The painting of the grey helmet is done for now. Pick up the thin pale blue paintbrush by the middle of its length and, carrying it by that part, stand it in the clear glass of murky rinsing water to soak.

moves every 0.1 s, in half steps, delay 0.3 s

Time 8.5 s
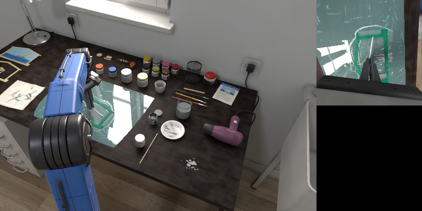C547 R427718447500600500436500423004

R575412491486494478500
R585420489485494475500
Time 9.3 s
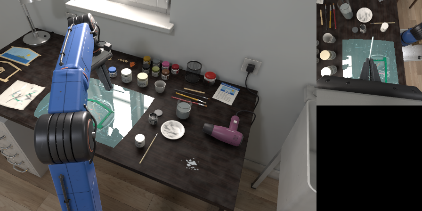C547 R458683445530594483444503417004

R614466487484494473500
R614470487485494471500
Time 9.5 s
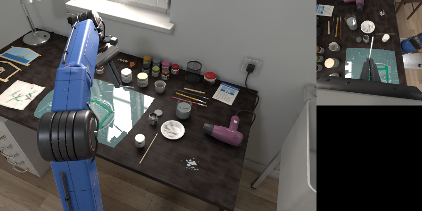C547 R470679444538590480447504415004

R614474487485492471500
R613476489484492473500
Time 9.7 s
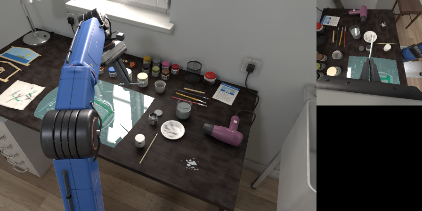C547 R478676443545586477449504414004

R616482488485492475500
R616486488486492473500
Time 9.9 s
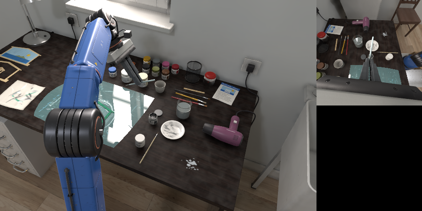C547 R493673442555579473452504413004

R614490487486492473500
R613496489485492475500
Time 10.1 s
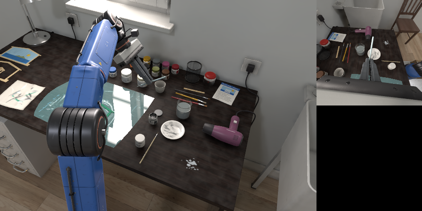C547 R505671441562573471454503411004

R613502489485492475500
R611506490487494476500
